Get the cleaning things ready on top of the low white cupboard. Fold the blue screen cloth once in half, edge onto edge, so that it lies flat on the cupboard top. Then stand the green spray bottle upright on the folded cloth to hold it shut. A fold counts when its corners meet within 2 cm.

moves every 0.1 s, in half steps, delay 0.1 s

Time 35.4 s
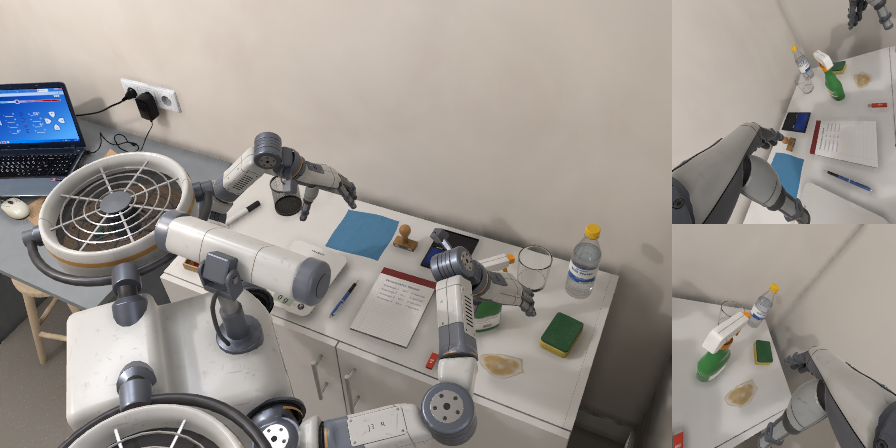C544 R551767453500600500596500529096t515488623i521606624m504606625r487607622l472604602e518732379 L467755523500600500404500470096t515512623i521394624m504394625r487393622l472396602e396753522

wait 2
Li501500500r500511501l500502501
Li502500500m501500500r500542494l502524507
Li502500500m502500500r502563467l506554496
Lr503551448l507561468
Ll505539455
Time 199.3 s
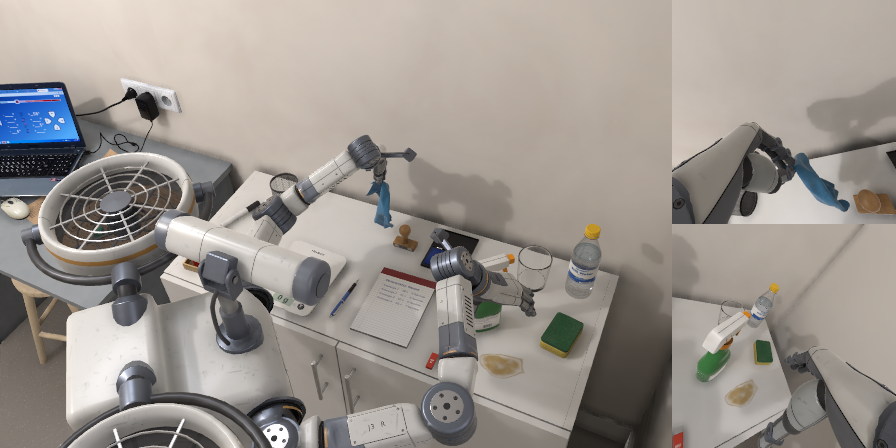C544 R551767453500600500596500529096t515488623i521606624m504606625r487607622l472604602e519732379 L500777570502600509486509401000t515459624i524446625m506446625r490459565l479461559e436761526

hold
hold
hold
hold
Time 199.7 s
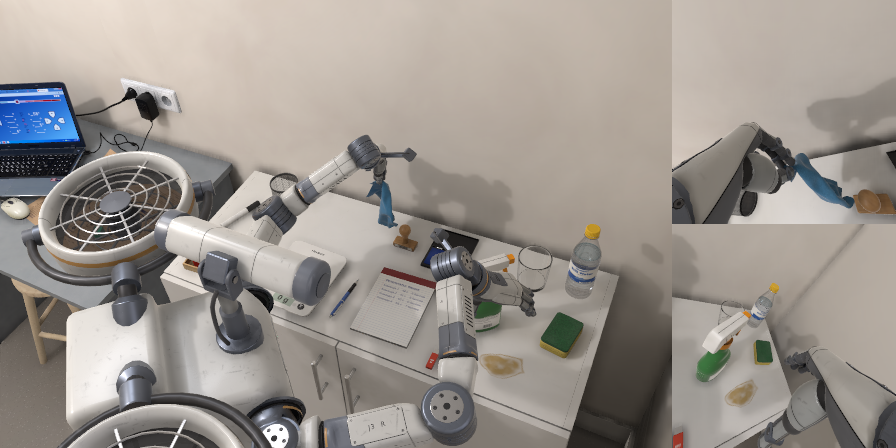C544 R551767453500600500596500529096t515488623i521606624m504606625r487607622l472604602e519732379 L500777570502600509486509401000t515459624i524446625m506446625r490459565l479461559e436761526

hold
hold
hold
hold
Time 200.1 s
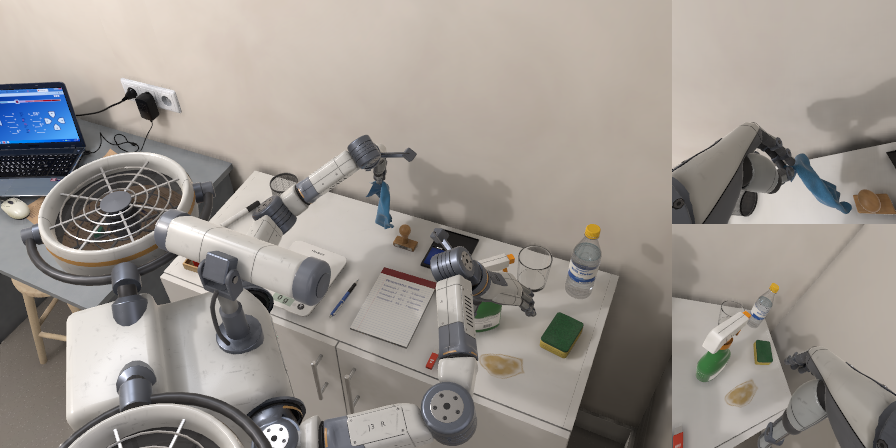C544 R551767453500600500596500529096t515488623i521606624m504606625r487607622l472604602e519732379 L500777570502600509486509401000t515459624i524446625m506446625r490459565l479461559e436761526

L504516499500512500500
L508532500500524502500
L505542503500530502500e458500505
L497540507500532500500
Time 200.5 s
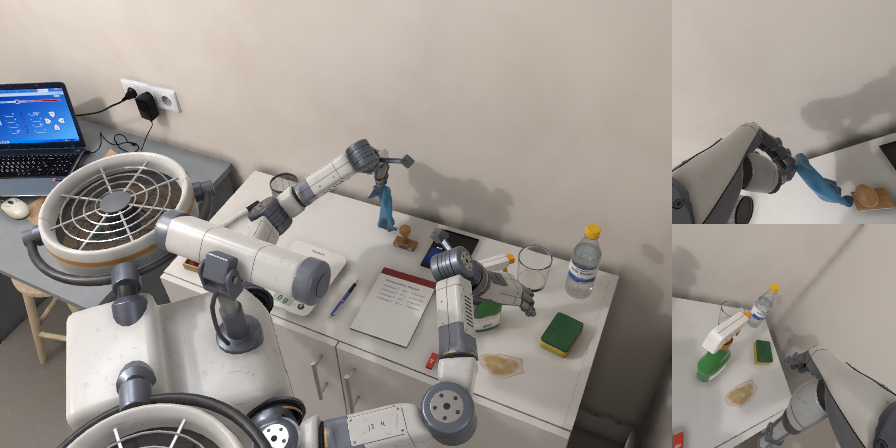C544 R551768453500600500596500529096t515488623i521606624m504606625r487607622l472604602e519732379 L501781570502600509474509404000t515459624i524446625m506446625r490459565l479461559e433762526

L482536512500532500500
L473528518500532500500
L468520523500528498500
L463516528500526498500
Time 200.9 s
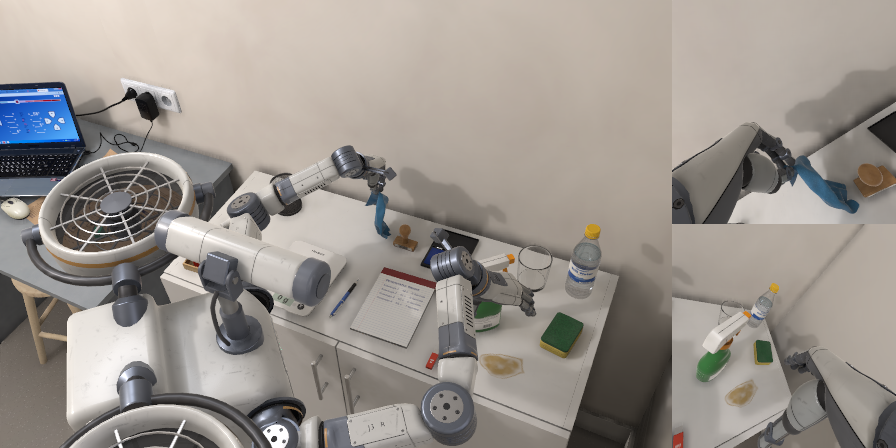C544 R551767453500600500596500529096t515488623i521606624m504606625r487607622l472604602e518732379 L496789573504600508452509413000t515459624i524446625m506446625r490459565l479461559e421759528

L466512525500524500500e453398498
L470512525500520500500e473382496
L470512523500516500500e486406491
L456516534500516500500e488442490
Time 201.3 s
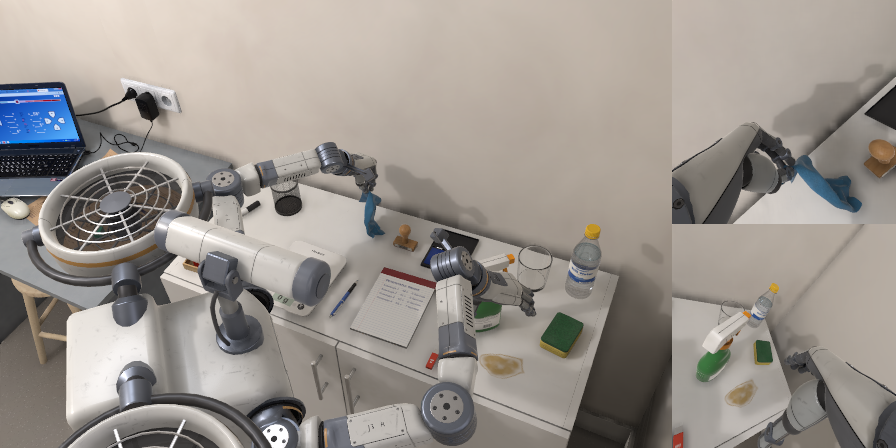C544 R551768453500600500596500529096t515488623i521606624m504606625r487607622l472604602e518732379 L490792578505600507439509421000t515459624i524446625m506446625r490459565l479461559e411739528

L449528537500520500500
L445534540500520500500
L443536541500518500500
L445536538500518500500
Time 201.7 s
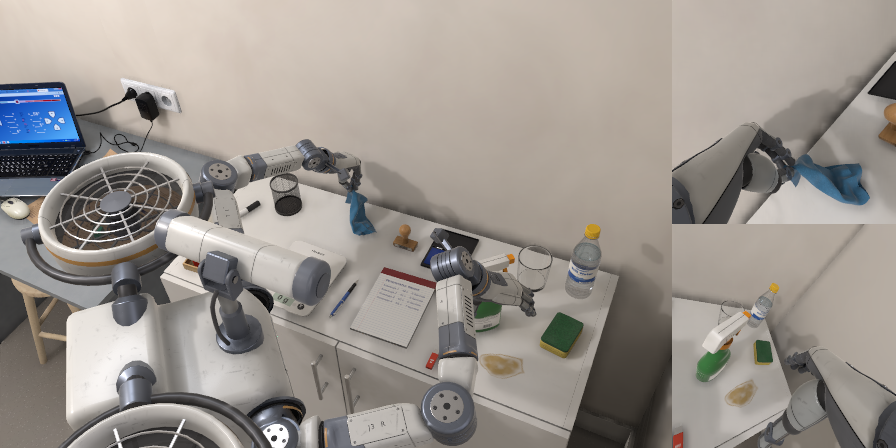C544 R551768453500600500596500529096t515488623i521606624m504606625r487607622l472604602e519732379 L479798586506600506428509431000t515459624i524446625m506446625r490459565l479461559e408732526

L449536529500514500500
L459528519500510500500
L478514511
hold
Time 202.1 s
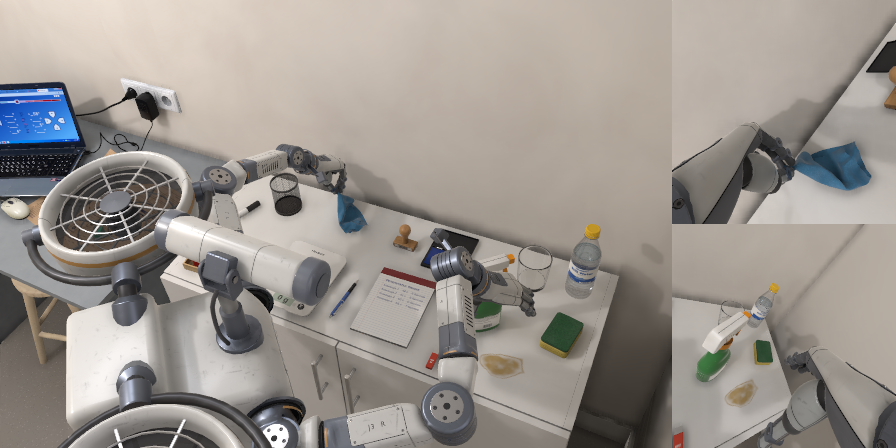C544 R551768453500600500596500529096t515488623i521606624m504606625r487607622l472604602e519732379 L470804592507600506422509438000t515459624i524446625m506446625r490459565l479461559e406736526

L500502498
hold
hold
hold
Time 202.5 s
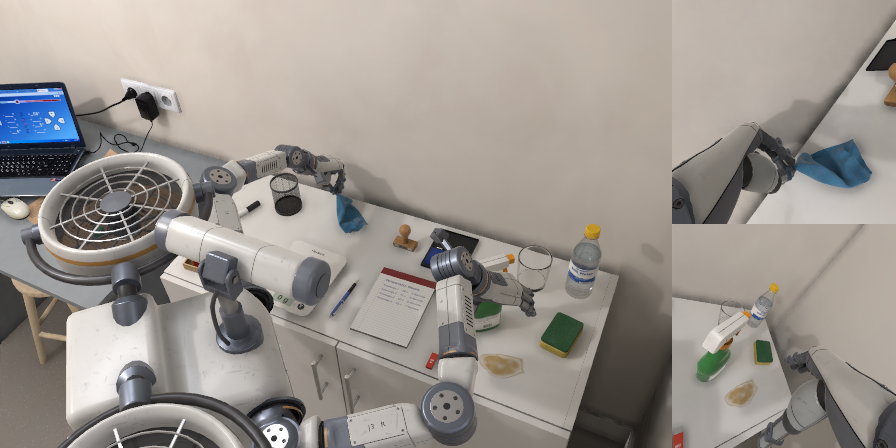C544 R551767453500600500596500529096t515488623i521606624m504606625r487607622l472604602e519732379 L469804592507600505422509438000t515459624i524446625m506446625r490459565l479461559e406736526

hold
L498502500
L482508502500498500500
L464516502500496500500
L454522497500494500500
L453526489500492500500
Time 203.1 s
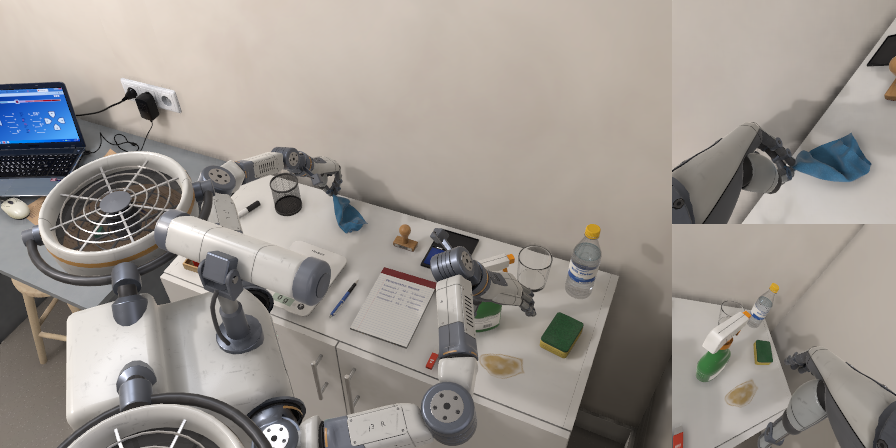C544 R551767453500600500596500529096t515488623i521606624m504606625r487607622l472604602e518732379 L466806592507600505423509437000t515459624i524446625m506446625r490459565l479461559e405735526

L459530480498488502500
L468532474498486502500
L474534473496484503500
L480532474496484503500
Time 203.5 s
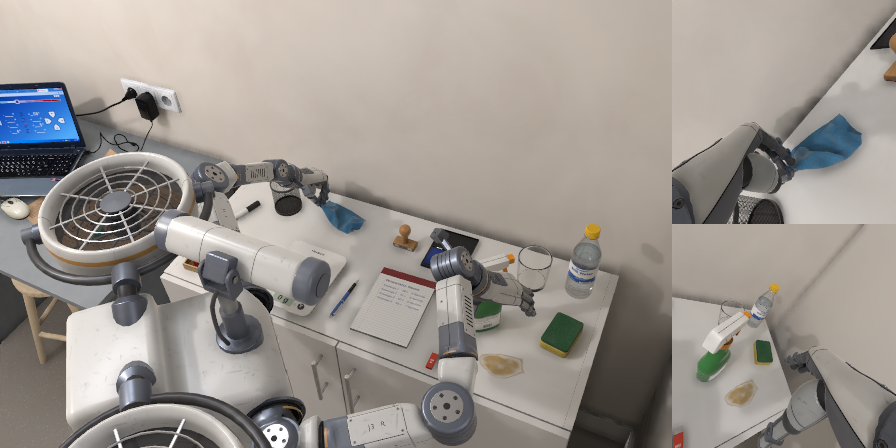C544 R551767453500600500596500529096t515488623i521606624m504606625r487607622l472604602e518732379 L457813588506600505428508431000t515459624i524446625m506446625r490459565l479461559e402730524

L486528474497486505500
L492524479496488503500
L496514489498492502500
hold
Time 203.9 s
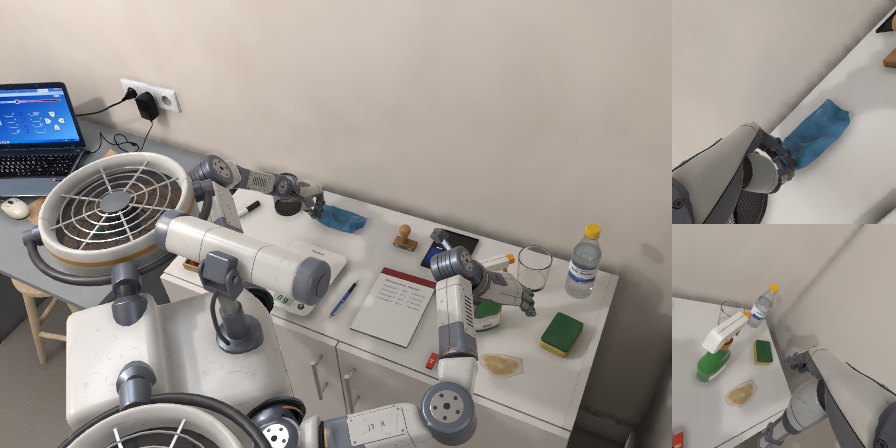C544 R551768453500600500596500529096t515488623i521606624m504606625r487607622l472604602e518732379 L453819583503600503437504423000t515459624i524446625m506446625r490459565l479461559e406726524

hold
hold
Lt500501500
Lt500502500i500499500m500499500
Lt500504500i500497500m500497500l500500501
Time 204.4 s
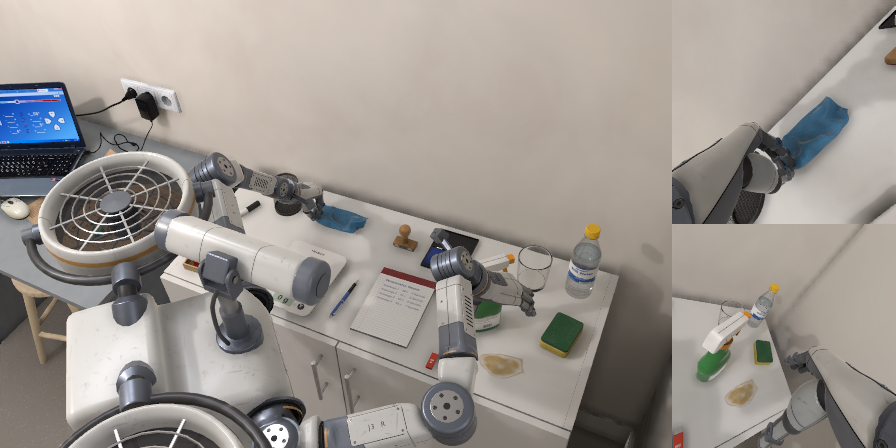C544 R551767453500600500596500529096t515488623i521606624m504606625r487607622l472604602e518732379 L452820582502600503438503422000t515459624i524447625m506446625r490459565l479461559e408724524

Lt500505500i500495500m500495500r500500501
Lt500505500
Li500497500
Lt500505500i500495500m500496500
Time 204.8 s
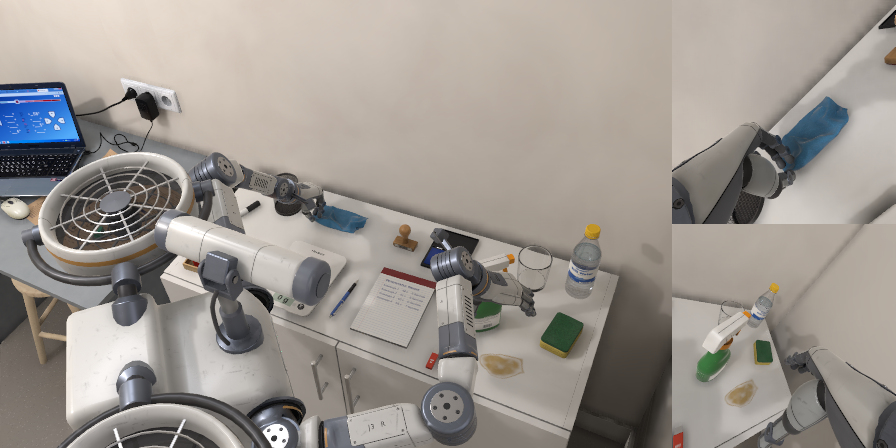C544 R551767453500600500596500529096t515488623i521606624m504606625r487607622l472604602e519732379 L452820582502600503438503422008t515465624i524442625m506441625r490459566l478461559e408724524

hold
L500498500t500506500i500494500m500494500
L498492498
L495486497t500506500i500495500m500494500
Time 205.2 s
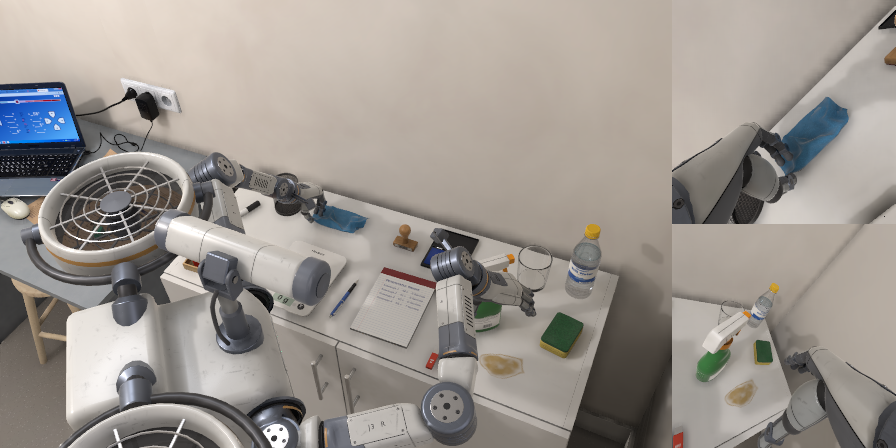C544 R551767453500600500596500529096t515488623i521606624m504606625r487607622l472604602e519732379 L452819582502600503438503422019t515470624i524436625m506436625r490459566l478461559e408724524

L497478496i500496500
L500470498t500505500i500495500m500495500
L508474500498498500500t500504500i500496500
L518482500498496500500t500504500i500496500m500496500
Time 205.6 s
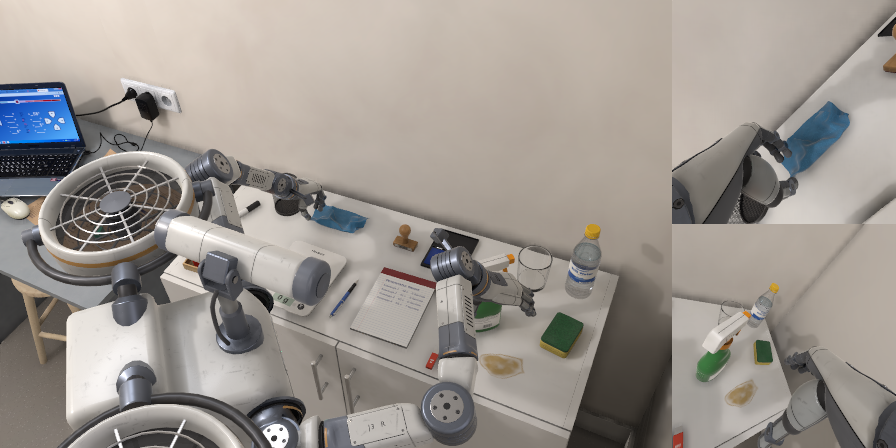C544 R551767453500600500596500529096t515488623i521606624m504606625r487607622l472604602e518732379 L452814582502600503438503422030t515476624i524431625m506430625r490459566l478461559e407721523

L533482499498494500500i500497500
L547478500498492500500t500503500i500497500m500497500
L556484505498492500500
L560494506498492500500t500503500i500498500m500498500
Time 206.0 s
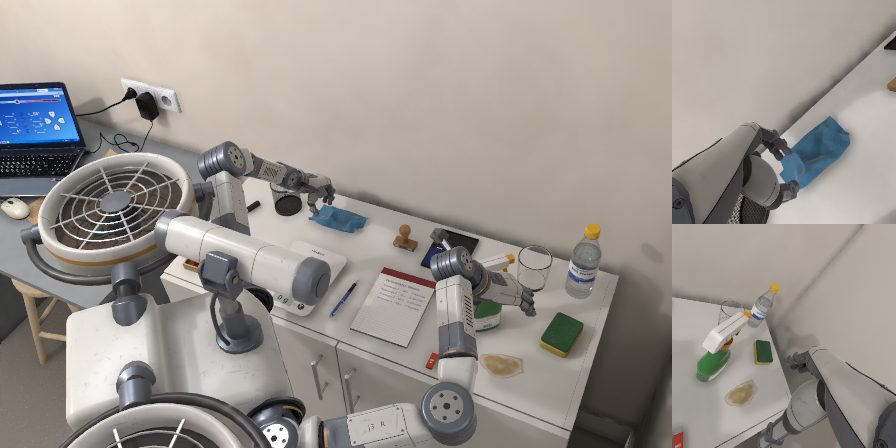C544 R551767453500600500596500529096t515488623i521606624m504606625r487607622l472604602e518732379 L460810582501600501442501418038t515479624i524427625m506427625r490459566l478461559e415716523

L561500508498492500500
L557502509500494500500
L544502507500496500500
L529500504
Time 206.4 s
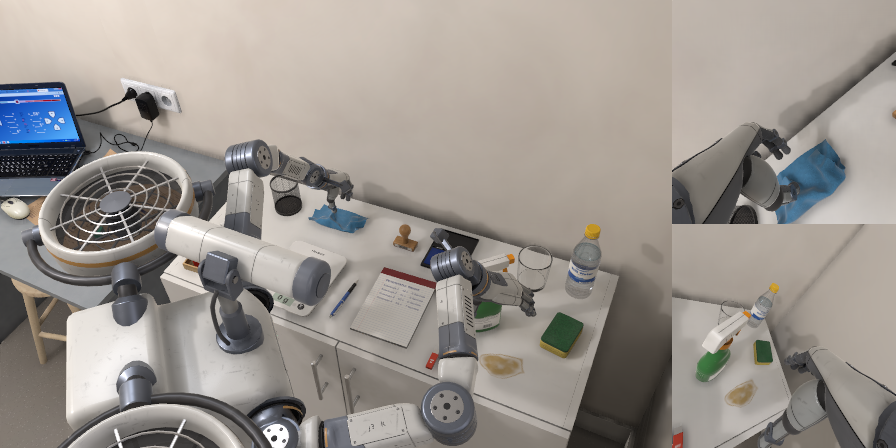C544 R551768453500600500596500529096t515488623i521606624m504606625r487607622l472604602e518732379 L471811584500600500447500415041t515481624i524425625m506425625r490459566l478461559e430715523

L515500501500498500500
hold
hold
hold
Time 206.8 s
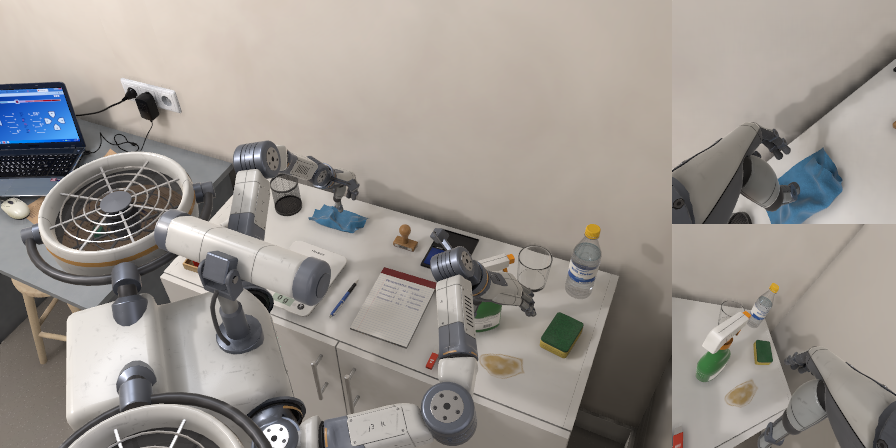C544 R551767453500600500596500529096t515488623i521606624m504606625r487607622l472604602e518732379 L474810584500600500448500415041t515482624i524425625m506425625r490459566l478461559e434716523

L500500500
Le488504502
hold
L498500500e482506504
Le480506504
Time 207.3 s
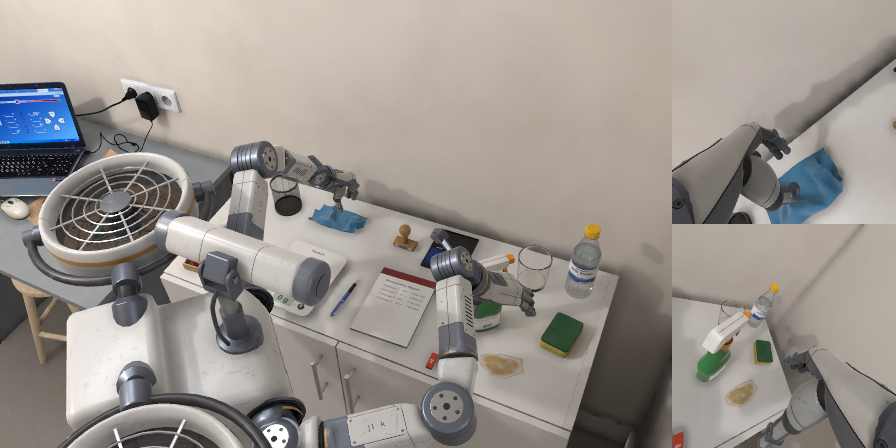C544 R551767453500600500596500529096t515488623i521606624m504606625r487607622l472604602e518732379 L474810584500600500448500415041t515482624i524425625m506425625r490459566l478461559e432716523

Le477508505
L500500500e477510507
L498502500e473514506
Le469518507
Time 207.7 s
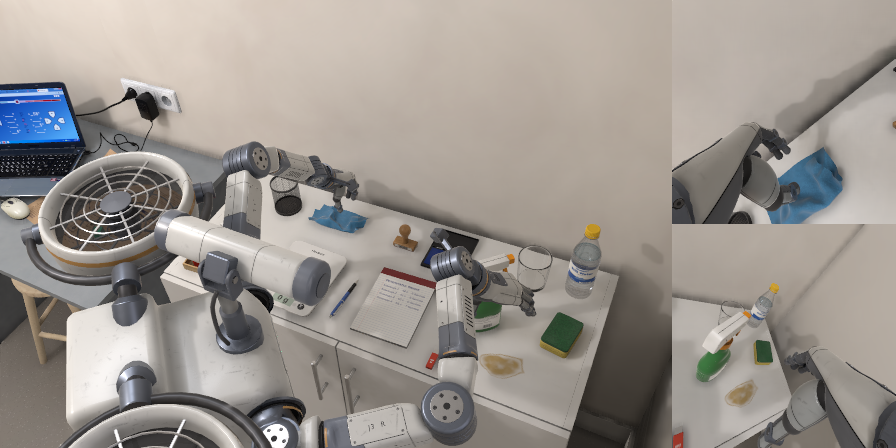C544 R551767453500600500596500529096t515488623i521606624m504606625r487607622l472604602e518732379 L474810584500600500448500415041t515482624i524425625m506425625r490459566l478461559e428718524

L498502500e463524508
Le459530509
L498502500e457536507
L498502500500498500500e460540506
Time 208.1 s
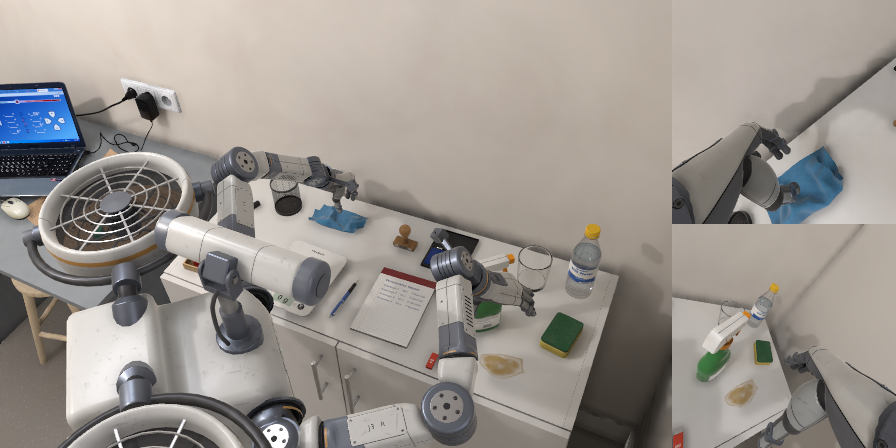C544 R551767453500600500596500529096t515488623i521606624m504606625r487607622l472604602e518732379 L474810584500600500448500415041t515482624i524425625m506425625r490459566l478461559e420723526

L498502500e466536503
L496500501e470536502
L496502501e474536501
L498502500498500500500e482528500
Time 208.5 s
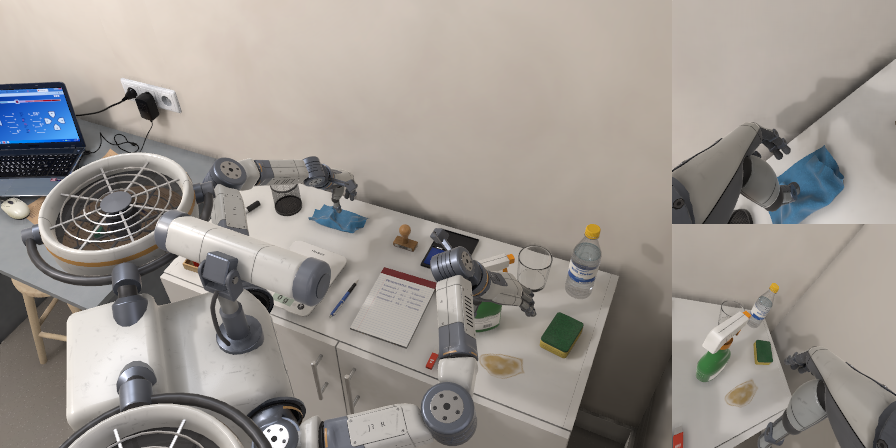C544 R551768453500600500596500529096t515488623i521606624m504606625r487607622l472604602e518732379 L474810584500600501448501415041t515482624i524425625m506425625r490459566l478461559e411733527

Le488524501
L496502499e485522499
Le487518499
hold
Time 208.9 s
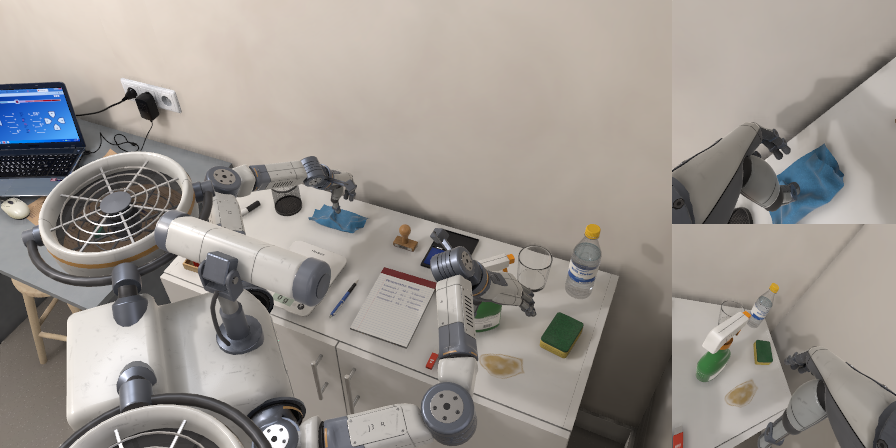C544 R551767453500600500596500529096t515488623i521606624m504606625r487607622l472604602e518732379 L474811584500600500448500415041t515482624i524425625m506425625r490459566l478461559e409737527

L498502500500498500500e492514500
Le492516500
L500500500
Le496508501
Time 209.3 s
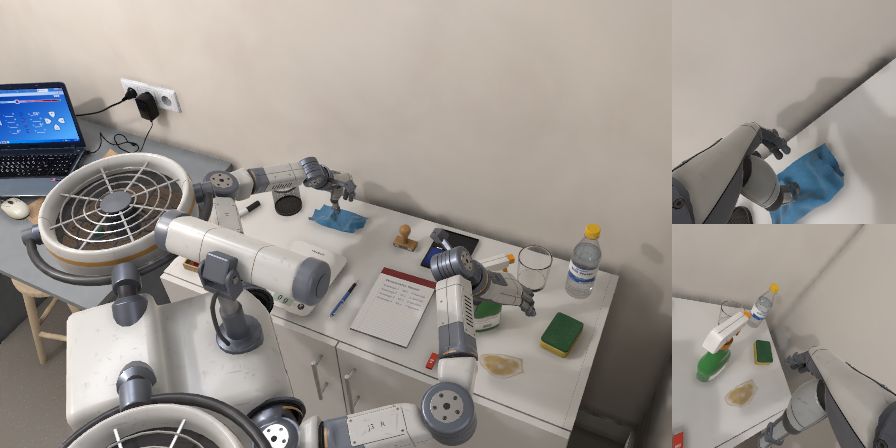C544 R551767453500600500596500529096t515488623i521606624m504606625r487607622l472604602e518732379 L474811584500600500448500415041t515482624i524425625m506425625r490459566l478461559e407740527

L498502500
hold
Re502500500 Le498508500
L500500500
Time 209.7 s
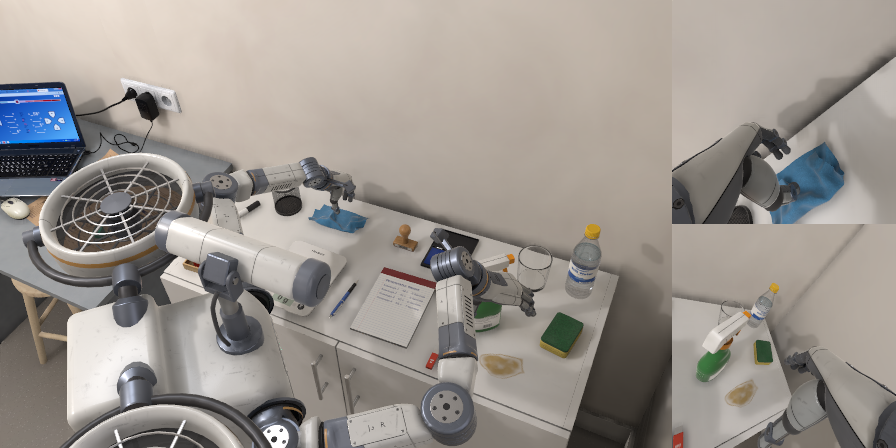C544 R551767453500600500596500529096t515488623i521606624m504606625r487607622l472604602e518733379 L474811584500600500448500415041t515482624i524425625m506425625r490459566l478461559e407741527

hold
hold
hold
L500504500t500498500
L500510500t501492499i499503499m500503499r500500499l501500499
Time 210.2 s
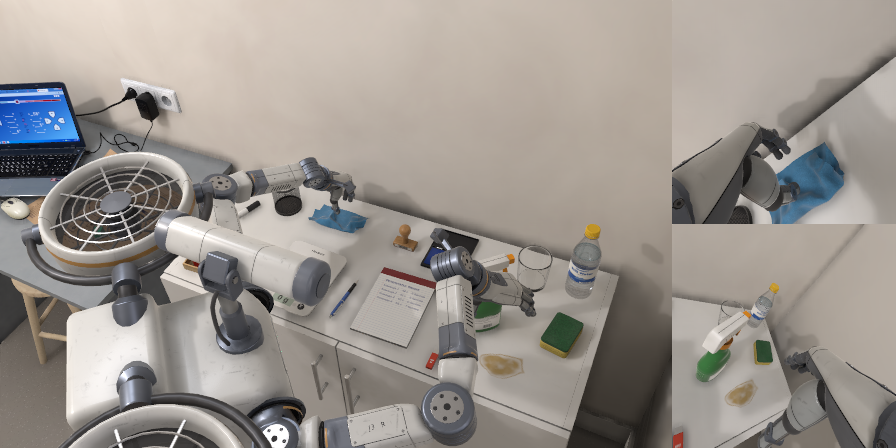C544 R551768453500600500596500529096t515488623i521606624m504606625r487607622l472604602e519733379 L474811584500600501448501415041t515482624i524425625m506425625r490459566l478461559e406742527

L502514500t500496500i500504500m500504500r500501500l501500500
L502516500t501492499i500504500m500504500r500500499l500500499
L502516498t500498501m500503501r500500501l500500501
L502518498i500504500m500504500
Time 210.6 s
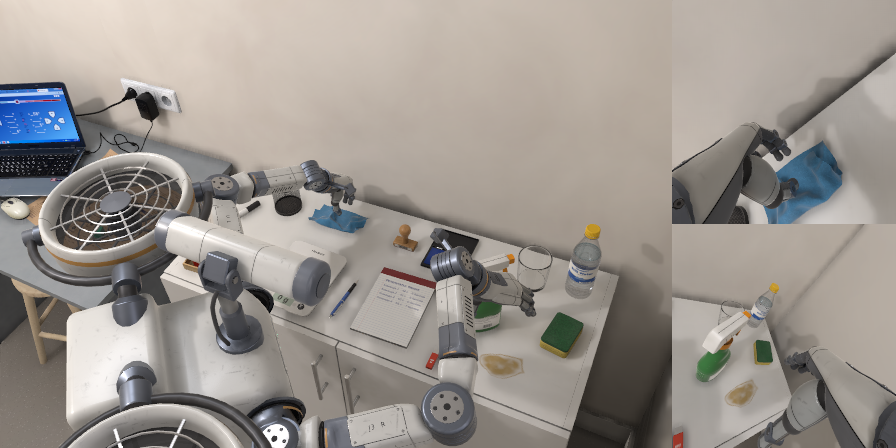C544 R551767453500600500596500529096t515488623i521606624m504606625r487607622l472604602e519733379 L474813584500600501448500415032t515476624i524429625m506429625r490460566l479461559e407742527

L502520500500502500500t500501500i500501500m500501500
L502522500t501488497i499507499m500506498r500500498l500500498
L500526500t500495499i500501500m500502500r500500499l500500499
L500528500t500488497i499505499m500506498r500500497l500500498
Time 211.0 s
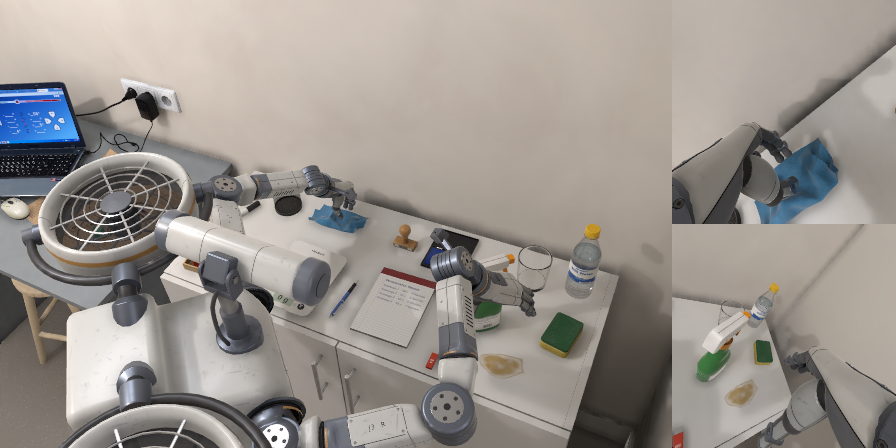C544 R551767453500600500596500529096t515488623i521606624m504606625r487607622l472604602e519733379 L475818584500600500447500415025t516472624i524432625m506432625r490460566l479461559e408744527

L500524500t499506502i500498501m500498501r500500501l500500501
L502516500i500499501m500498501
L502508498500504500500i501498501
L504506491500508500500t500506501
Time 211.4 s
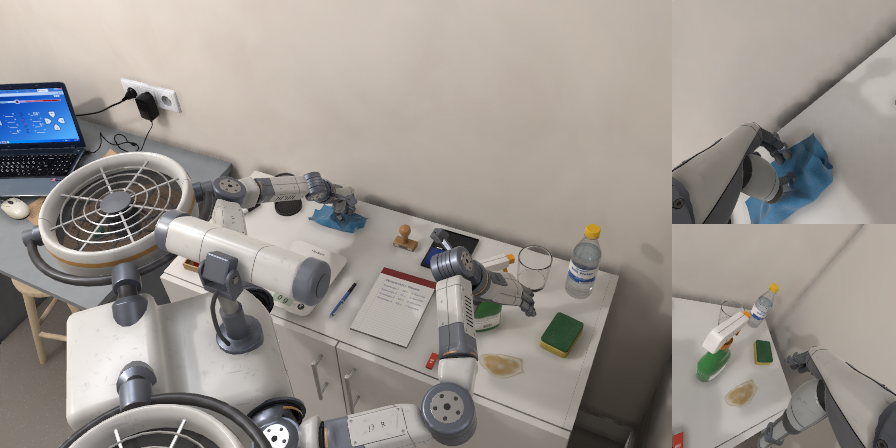C544 R551767453500600500596500529096t515488623i521606624m504606625r487607622l472604602e519733379 L475822584500600501447501415019t515468623i523434625m506434625r490460565l478461559e410745528

L508506482498514500500t500506501
L511506475498520502500t500506501
L513506475500522502500t500506501
L513506475500522500500t501506501i500498500
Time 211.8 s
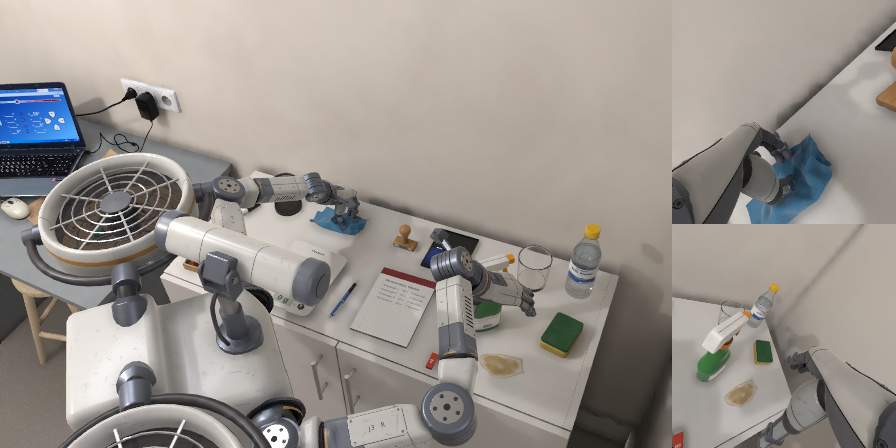C544 R551767453500600500596500529096t515488623i521606624m504606625r487607622l472604602e519733379 L476822581500600500439500420022t514471624i524434625m506433625r490460566l478461559e409745527

L513506473498522500500
L513508473498522500500
L512508479500518500500t502504501
L507506484500512500500
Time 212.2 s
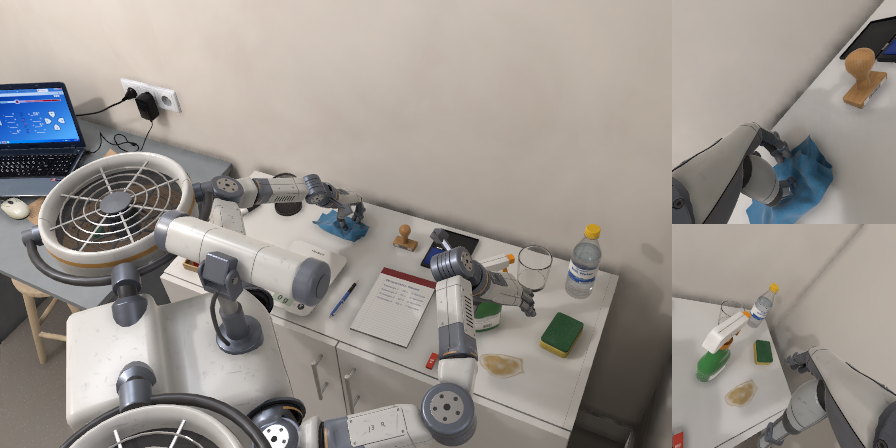C544 R551767453500600500596500529096t515488623i521606624m504606625r487607622l472604602e519733379 L479822576500600500427501431026t514474624i524433625m506433625r490460566l478461559e408744527

L504498489i500501500
L499490496t502501500
L495476507t501488498i499505499m500505499r500500499l501500499
L489466517500500500500t501478494i499509498m500509497r500500497l501500497
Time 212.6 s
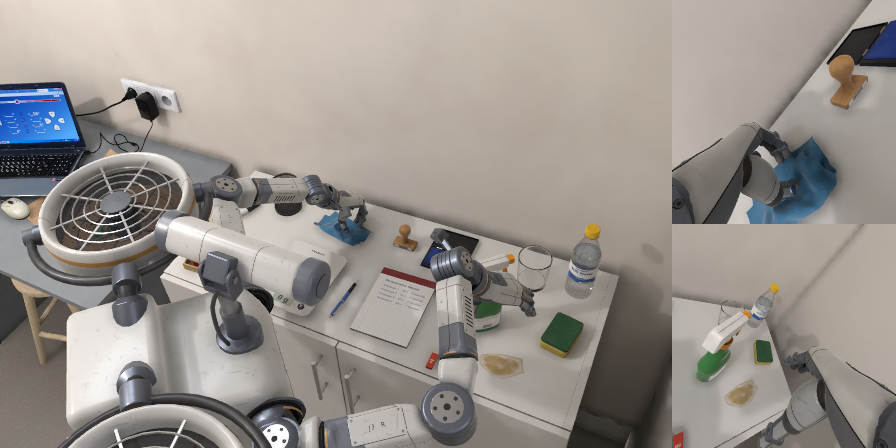C544 R551768453500600500596500529096t515488623i521606624m504606625r487607622l472604602e519733379 L480821574500600500424500435028t516477625i524433625m506433625r490460566l478461559e408743527

L482466530500498500500t499495500i500504500m500504500r499500500l501500500
L474472542t499500500i501500500r500500501l500500501
L469480545500498500500t500495498i500503499m500504499r500500499l500500499
L465484548500498500500t500501500i500501500m500501500r500500501l500500501
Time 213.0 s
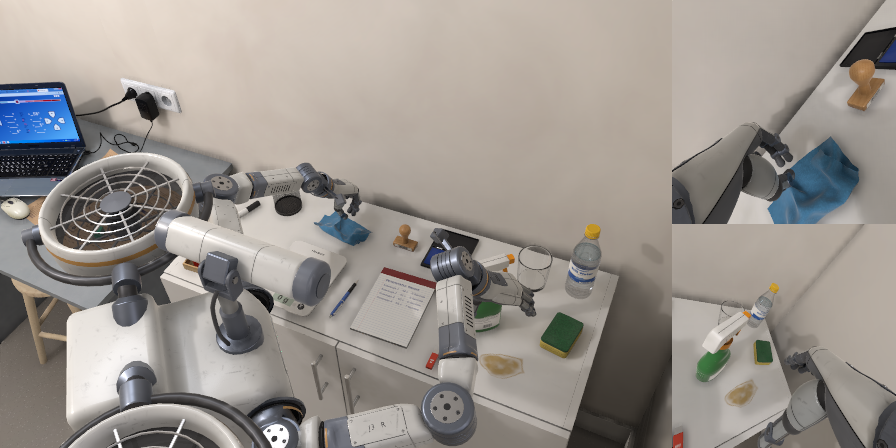C544 R551767453500600500596500529096t515488623i521606624m504606625r487607622l472604602e519733379 L476815580500600500424500434011t515465623i523439625m506439625r490460565l479461559e406742527

L461492547500498500500t501493498i499504499m500504498r500500498l500500499
L460500543t500505502i500497501m500499501r500500501l500500501
L468504533t501496500i500501500m500503500r500500499l500500499
L476504523t499507503i501497502m500497502r500500502l500500501
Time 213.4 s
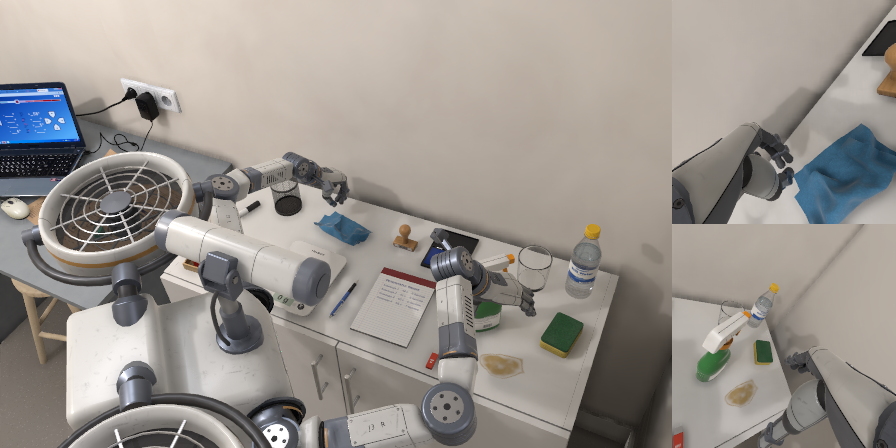C544 R551767453500600500596500529096t515488623i521606624m504606625r487607622l472604602e519733379 L468813591501600500425500433006t516462622i523440624m506441624r490460565l479461558e407743527

L488504511m500497501
hold
hold
L500500500
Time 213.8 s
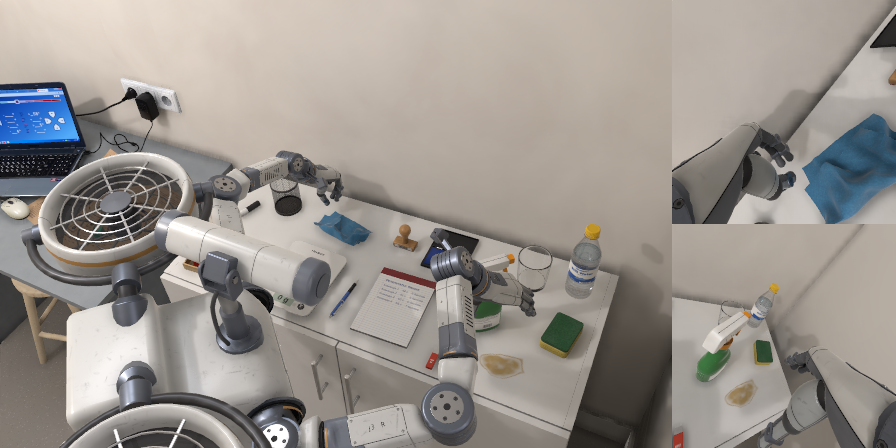C544 R551767453500600500596500529096t515488623i521606624m504606625r487607622l472604602e519733379 L465813593500600500425500434014t515467625i524438626m506439625r490460566l478461559e408743527

Lt500503499i500498499m500498500
L498502498t500503499
L497506496t500504500i500496500m500496500
L497510495
L496512493t500504500i500496500m500496500
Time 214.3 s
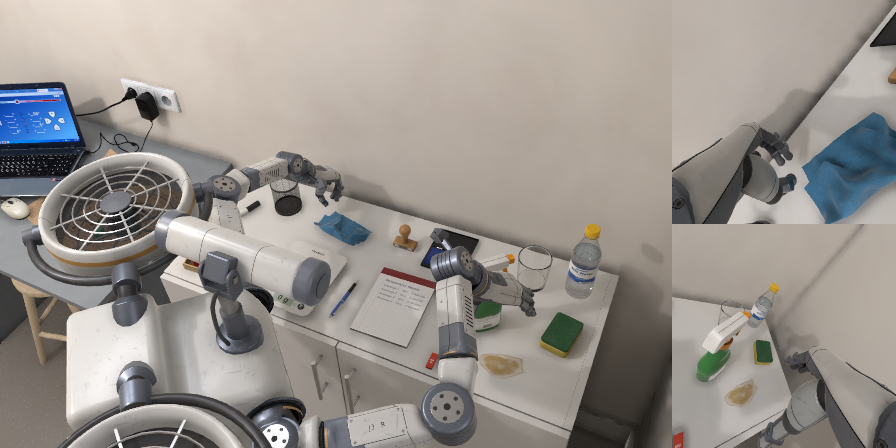C544 R551767453500600500596500529096t515488623i521606624m504606625r487607622l472604602e519733379 L465814593500600500425500434019t515470624i524436625m506436625r490460566l478461559e408743527

L494514491m500497500
L494514493t500503500m500497500
L497514495i500499500
L497518495
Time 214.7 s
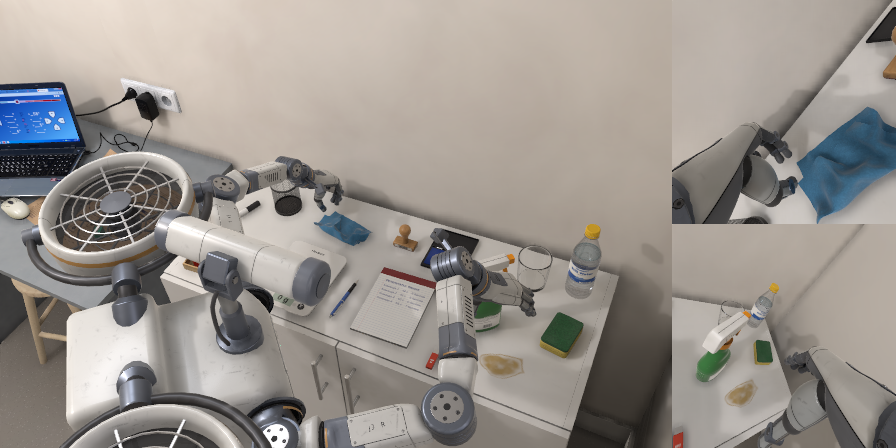C544 R551767453500600500596500529096t515488623i521606624m504606625r487607622l472604602e519733379 L464817591500600500425500434027t514474624i524432625m506432625r490460566l478461559e407743527

L497522496502500500500
L500522498
L500518500
L500512502
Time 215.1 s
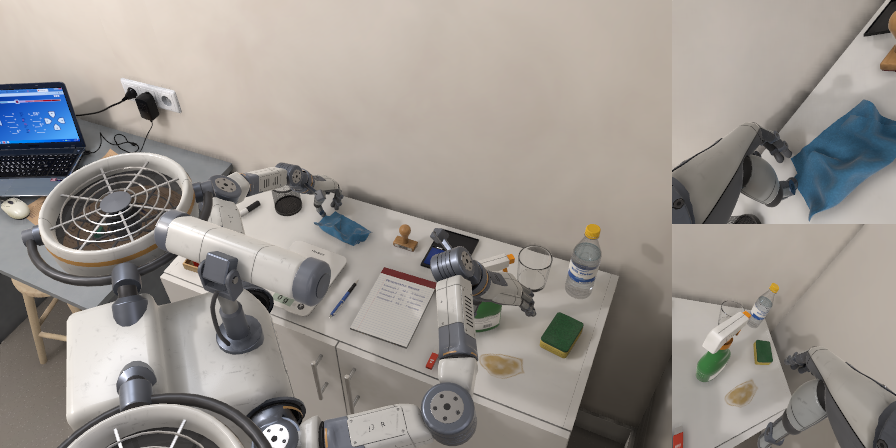C544 R551767453500600500596500529096t515488623i521606624m504606625r487607622l472604602e519733379 L464821590501600501425501434028t514475624i524432625m506431625r490460566l478461559e407743527

L500506500
hold
Lt501500500
hold
Lt501499500
L502504502t501493499i499502500m500503499r500500499
L504504501t501486497i499506499m500506498r500500497l501500498
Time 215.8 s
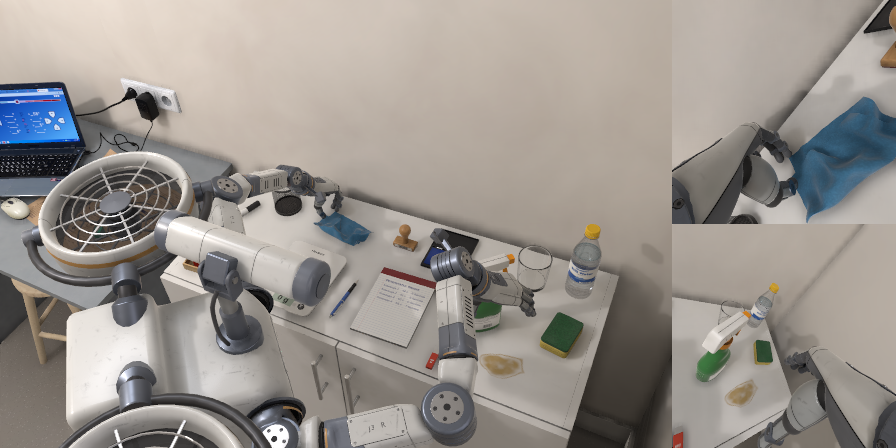C544 R551767453500600500596500529096t515488623i521606624m504606625r487607622l472604602e519733379 L464822590501600501425501433028t515475624i524432625m506431625r490460566l478461559e408744527

L507504503500502500500t502476493i499511497m499511496
L505504503t504469487i498516495m499515494r500500497l501500497
L502502502m499512495r500500497
L504500501t502487494i499509497m500508498r500500497l501500498
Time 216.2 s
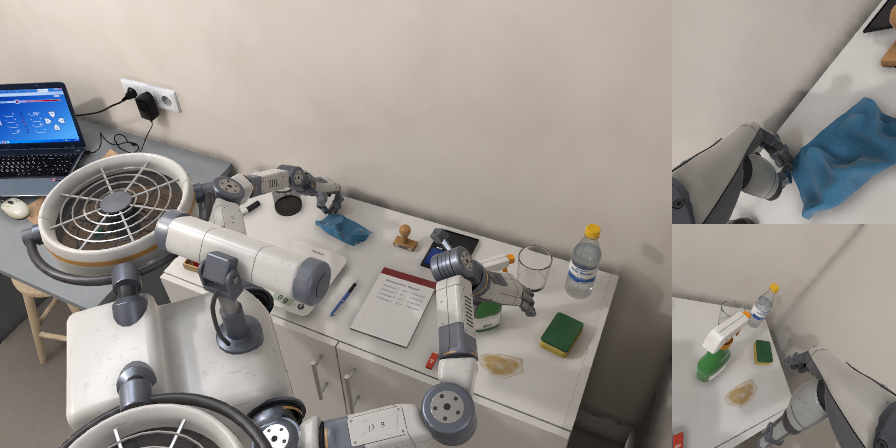C544 R551768453500600500596500529096t515488623i521606624m504606625r487607622l472604602e519733379 L464823591500600501425501434000t517453618i522443622m506442621r490460563l479461557e409745527

L505500503500502500500i499510497m500505499r500500497l500500498
L505500503t498516508i501497503m501495506r500500505l500500504
L505500503500502500500i501498503m501494505
Lt499506504i500498501m500497502r500500504l500500503
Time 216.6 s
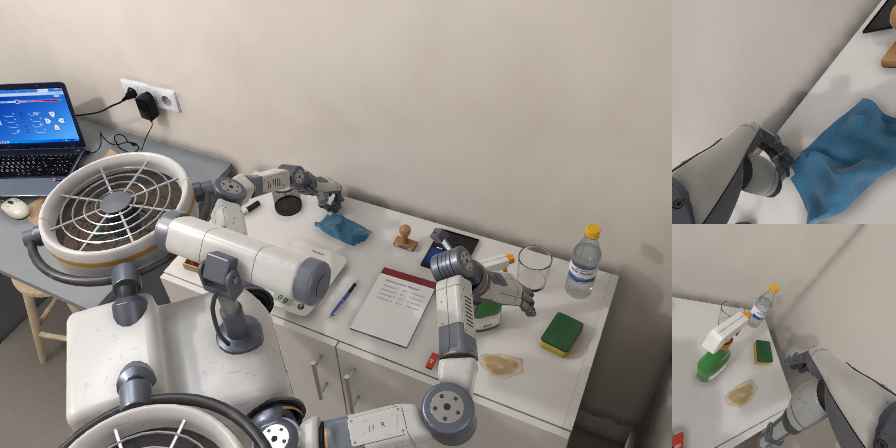C544 R551767453500600500596500529096t515488623i521606624m504606625r487607622l472604602e519733379 L465823591501600501424501435000t517452619i523444624m506446622r490460561l479461556e410746527

L505502503500502500500t501488496i500504498m500506497r500499498l500499498
L504504501500504500500t501491498i500502499m500505498r500500497
L502502502t501493498i500503499m500504499r500500497
Lr500500497l501500498
